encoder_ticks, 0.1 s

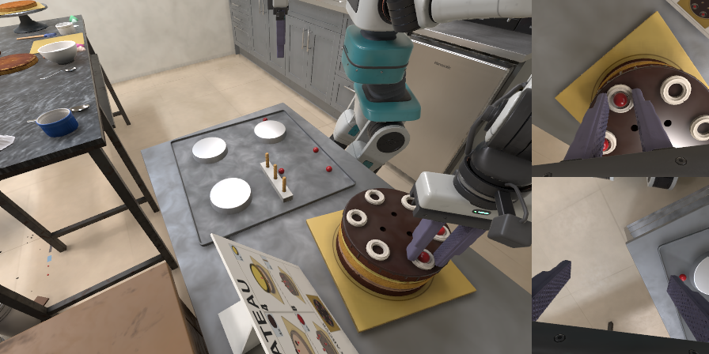R joints 95 16 -79 105 -82 100 -90, 372 -15 218, 0 0 -100, 0 100 0, 128. L joints 60 121 -85 71 -69 76 28, 94 758 135, 0 0 -100, 98 -18 0, 32. Torso joints 355. Base. Camera 332 985 545, 9 -70 -71, -100 -8 -5
3129,2234,1146,3242,1114,3190,1021,128,2736,3426,1079,2861,1267,2908,2365,32,355,0,0,2048

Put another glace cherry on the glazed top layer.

3129,2235,1146,3243,1114,3190,1021,128,2729,3431,1097,2862,1267,2921,2366,32,355,0,0,2048
